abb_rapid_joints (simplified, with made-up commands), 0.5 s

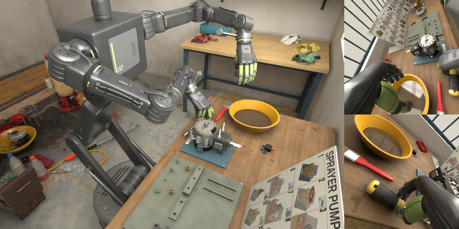R joints 62 -14 -97 86 29 -104 110, 370 154 843, 0 -2 -100, 98 -22 0, 19, tips 15 29 124, 24 63 125, 6 64 125, -10 43 56, -22 42 51. L joints 100 64 -98 97 114 -58 -35, 490 252 1031, 0 0 -100, -46 89 0, 59, tips 14 -10 124, 21 -84 125, 4 -84 125, -13 -83 121, -28 -85 109. Torso joints 447. Base. Camera 627 -635 1476, -37 71 -60, 89 45 -2
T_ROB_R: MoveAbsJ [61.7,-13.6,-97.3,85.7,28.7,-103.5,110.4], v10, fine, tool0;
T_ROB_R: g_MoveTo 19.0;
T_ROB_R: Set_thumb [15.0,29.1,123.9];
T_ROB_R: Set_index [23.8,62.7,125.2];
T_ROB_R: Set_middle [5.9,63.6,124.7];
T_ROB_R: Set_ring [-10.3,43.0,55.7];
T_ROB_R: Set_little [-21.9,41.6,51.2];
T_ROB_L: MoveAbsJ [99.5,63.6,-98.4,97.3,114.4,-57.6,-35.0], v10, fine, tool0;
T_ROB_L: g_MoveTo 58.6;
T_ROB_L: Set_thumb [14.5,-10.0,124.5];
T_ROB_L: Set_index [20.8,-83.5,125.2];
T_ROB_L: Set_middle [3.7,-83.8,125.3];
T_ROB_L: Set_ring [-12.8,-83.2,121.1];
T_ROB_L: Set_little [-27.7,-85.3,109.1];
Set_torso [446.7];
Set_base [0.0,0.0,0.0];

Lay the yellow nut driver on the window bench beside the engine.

T_ROB_R: MoveAbsJ [61.5,-13.6,-97.7,85.5,28.7,-103.3,110.5], v10, fine, tool0;
T_ROB_R: g_MoveTo 38.1;
T_ROB_R: Set_thumb [15.0,18.0,124.1];
T_ROB_R: Set_index [23.9,75.1,125.6];
T_ROB_R: Set_middle [5.9,75.0,125.1];
T_ROB_R: Set_ring [-10.3,42.0,57.7];
T_ROB_R: Set_little [-21.9,40.6,53.2];
T_ROB_L: MoveAbsJ [99.6,63.6,-98.4,97.4,114.4,-57.7,-34.9], v10, fine, tool0;
T_ROB_L: g_MoveTo 58.5;
T_ROB_L: Set_thumb [14.5,-10.1,124.5];
T_ROB_L: Set_index [20.4,-83.1,125.3];
T_ROB_L: Set_middle [3.7,-83.6,125.3];
T_ROB_L: Set_ring [-12.8,-84.1,121.1];
T_ROB_L: Set_little [-27.6,-85.3,109.1];
Set_base [0.0,0.1,0.0];
